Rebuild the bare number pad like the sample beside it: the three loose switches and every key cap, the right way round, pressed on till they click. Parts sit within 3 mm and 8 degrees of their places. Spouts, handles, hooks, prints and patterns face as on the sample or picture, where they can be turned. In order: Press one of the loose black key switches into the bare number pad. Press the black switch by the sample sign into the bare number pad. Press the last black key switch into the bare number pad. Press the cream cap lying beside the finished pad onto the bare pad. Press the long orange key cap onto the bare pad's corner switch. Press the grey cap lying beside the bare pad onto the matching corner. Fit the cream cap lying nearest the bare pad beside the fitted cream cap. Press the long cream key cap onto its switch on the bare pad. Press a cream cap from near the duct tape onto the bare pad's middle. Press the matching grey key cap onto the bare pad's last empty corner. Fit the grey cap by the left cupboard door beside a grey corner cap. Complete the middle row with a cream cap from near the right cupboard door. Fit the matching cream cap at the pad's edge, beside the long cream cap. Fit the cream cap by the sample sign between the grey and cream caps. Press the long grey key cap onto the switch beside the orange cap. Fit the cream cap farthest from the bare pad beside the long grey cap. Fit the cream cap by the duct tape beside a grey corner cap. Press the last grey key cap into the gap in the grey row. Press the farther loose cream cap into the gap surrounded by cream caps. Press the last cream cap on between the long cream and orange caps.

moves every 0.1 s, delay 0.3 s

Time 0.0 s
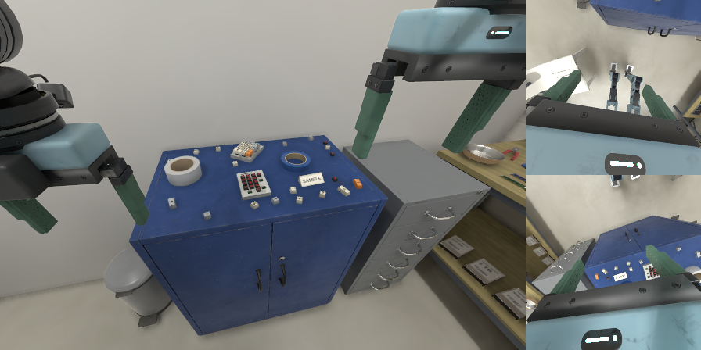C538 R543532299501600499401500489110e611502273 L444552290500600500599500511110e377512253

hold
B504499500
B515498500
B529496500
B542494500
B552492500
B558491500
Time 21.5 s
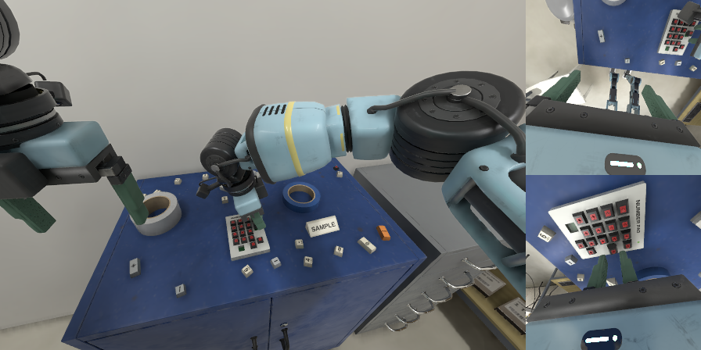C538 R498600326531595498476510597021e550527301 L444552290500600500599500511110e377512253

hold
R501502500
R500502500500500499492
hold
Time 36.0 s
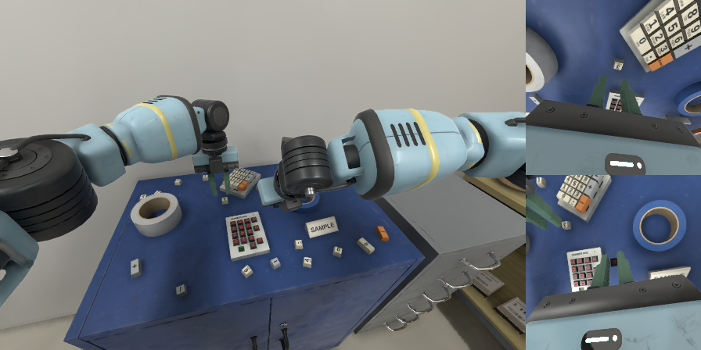C538 R502591329485586549596500529015e584527300 L471599350504598482598500522025e435542291

R484517484500502500500
R493512493
R499505499
R500502500
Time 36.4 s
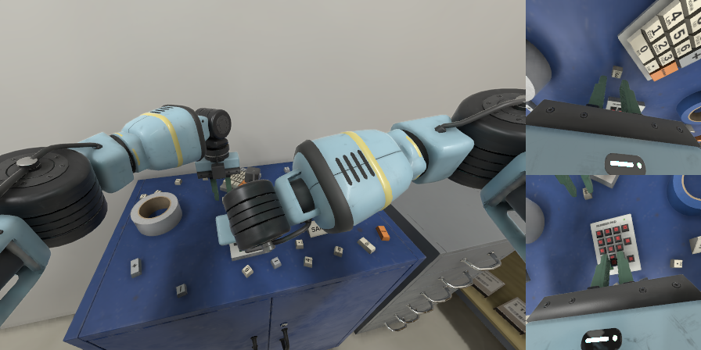C538 R488599313488586550597500525015e567530303 L471601351504598483598500522025e435542291

hold
hold
hold
hold
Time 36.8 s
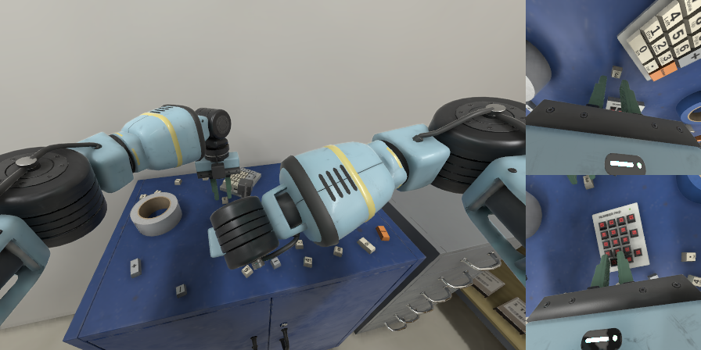C538 R487600313488586550597500524015e566531303 L471601351504598483598500522025e434542291

hold
R500504500 L502502500500499500500
R500508499 L503504501
R500507499 L502505501500499500500
R500504500 L500505500
R500503500499500500500 L500505500
R499504500499500500494 L500505500
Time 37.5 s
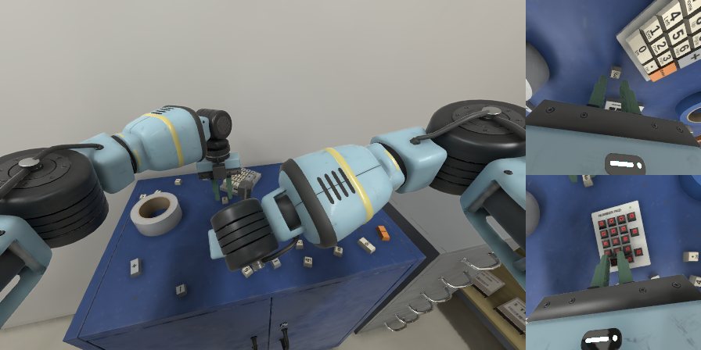C538 R487602313488586550597500524015e566533303 L472602351504598483597500522025e435543291

R500505500 L500505500
R500506500500500500494 L500505500
R500507500500500499504 L500503500
R501508500 L500502500
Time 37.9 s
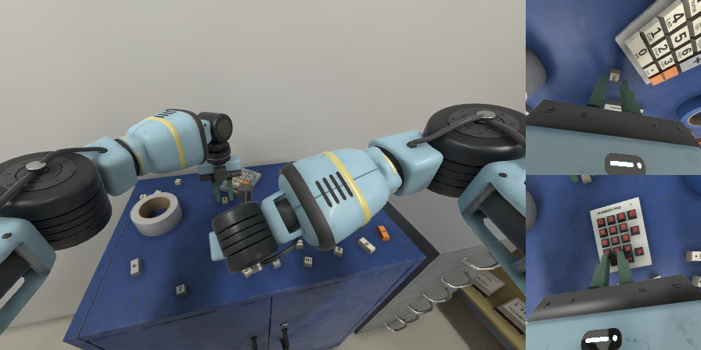C538 R487603313488586549597500525015e566534303 L472604351504598483597500523025e435544291

R501510500
R501511500
L500500501500500500490
hold
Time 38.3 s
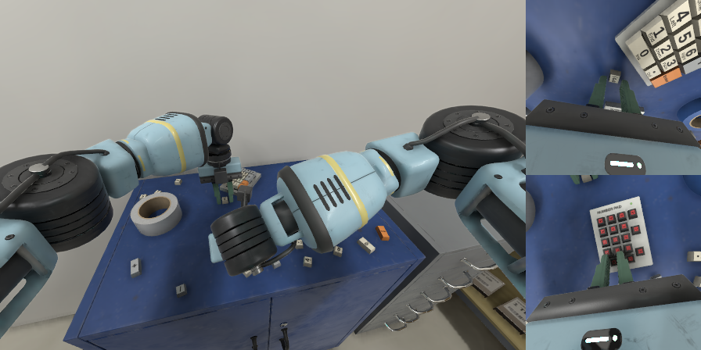C538 R487605313488586550597499525015e565535304 L472605351504598483597500523025e435545291

R501509500
hold
hold
hold
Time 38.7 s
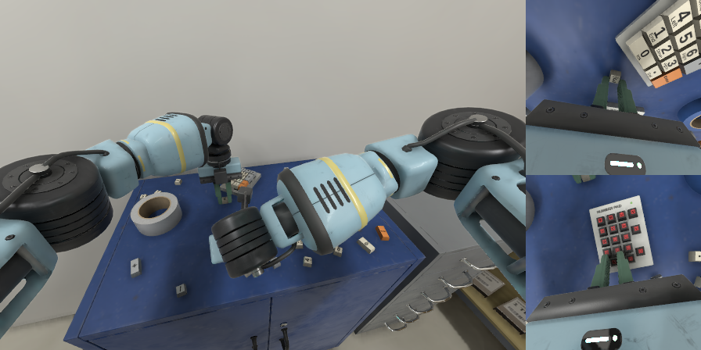C538 R487605313488585551597499525015e565535304 L472605351504599483597500523017e435545292

hold
hold
hold
L500501502
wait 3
R500505500
R500501500498500500510e499496499
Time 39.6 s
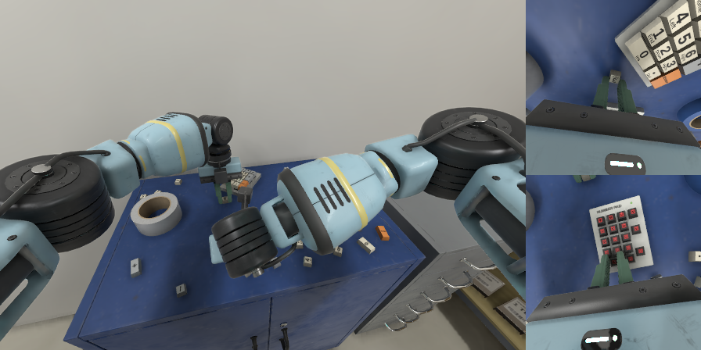C538 R487605313488585551597499525015e565535304 L472605351504599483597500523017e436545292

R500500500499500500505e499495499
Re501499500
hold
L500500500
R500497500 L500497499
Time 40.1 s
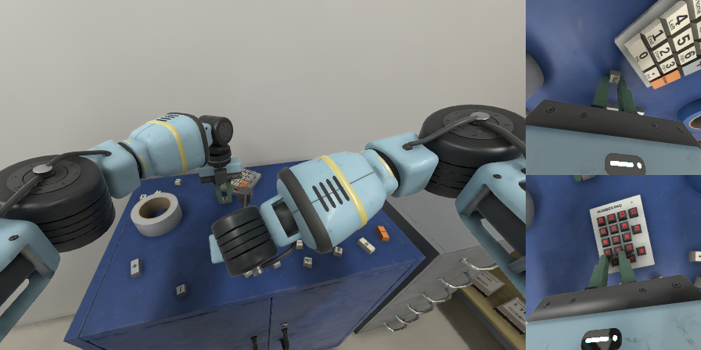C538 R487605313488586550597500525020e565534303 L472606351504599483597500523017e436545291

R502492500499500500506 L500493499500503500500
R509481500497500500500 L502486496501512499500
R520473501495501500500 L506482492503523497500e486484498
R537472504491503500500 L508483488505533496500e480482497
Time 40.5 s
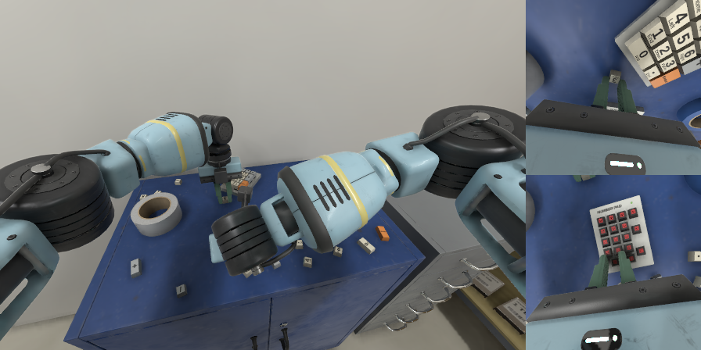C538 R487603313488586549597500525026e566533303 L472604351504599483598500521017e436544291

R551477505486504500500 L510488485505540496500e482486497
R559483506484505500500 L511491485505543496500e484490497
R561489505483505499500 L511493485505544497500e486493497
R562493506483505499500 L510494485505544498500e488494497
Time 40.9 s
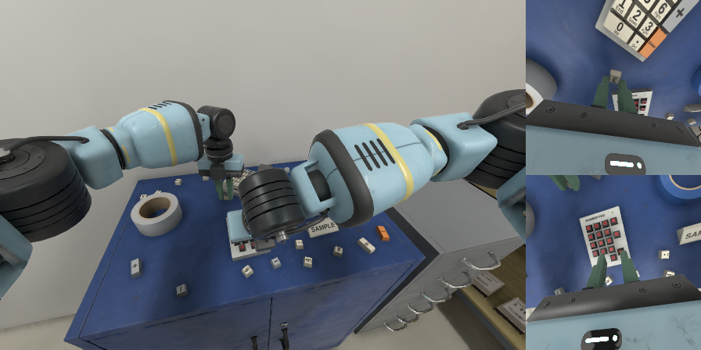C538 R502592314489592538598503521026e584528300 L475597347502599489597495475017e429538290

R562496506483506499500 L511495484504544498500e491496498
R563500505483506498500 L511496484504544499500e492496498
R563502506483506498500 L511497485504544500500e494496498
R563505506484506497500 L510498485504544501500e496497499
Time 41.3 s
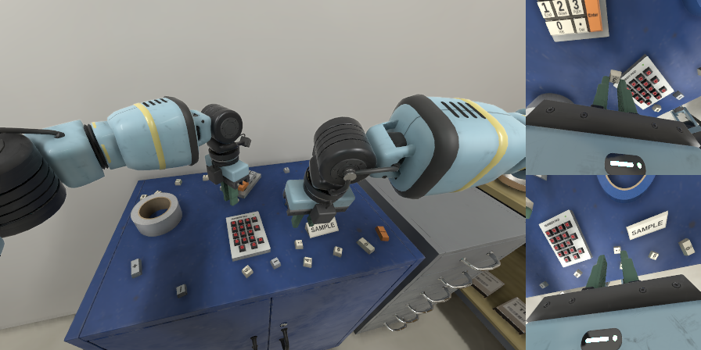C538 R532588317492599511599507510026e608529290 L481595339501600496554496416017e423535289

R562509506484505497500 L510499485504544502500e497497499
R561513506484505497500 L510498485504544502500
R557517505485505496500 L511499484504544503500
R546522504488504496500 L510501484503544504500
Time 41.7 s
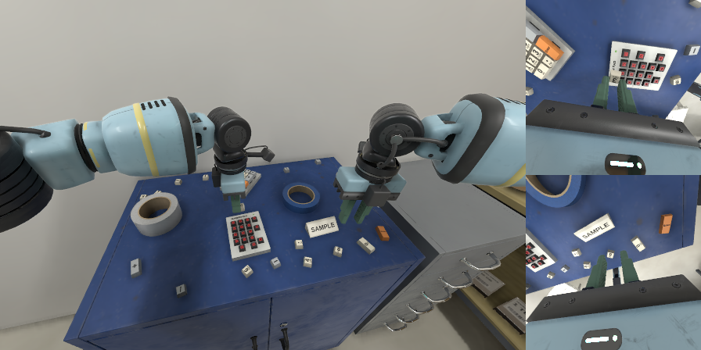C538 R556590319495599490600505502026e622534280 L484594333499600503499503400017e421533288

R533524504491503497500 L510501485503544505500e503495500
R518519502 L510502485503544506500
R506511501 L510503485503542506500
R501505500 L509504486502536506500
